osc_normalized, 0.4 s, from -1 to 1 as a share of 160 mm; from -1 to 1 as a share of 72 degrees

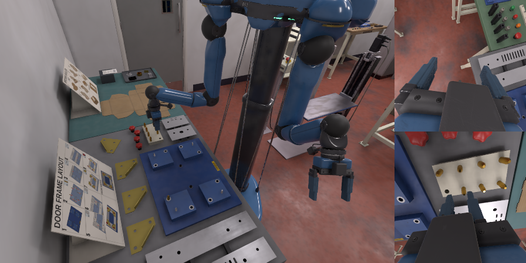R 300 -426 86, 1 1 -100, -50 -87 -1, 30. L 393 445 288, 48 34 -81, 57 -82 0, 94. Base. Camera 956 311 861, -63 -43 -64, -58 81 3

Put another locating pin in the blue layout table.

[-0.028, -0.027, -0.018, 0.000, 0.000, 0.000, 0.35, 0.000, 0.000, 0.000, 0.000, 0.000, 0.000, -1.00, 0.000, 0.000, 0.000]
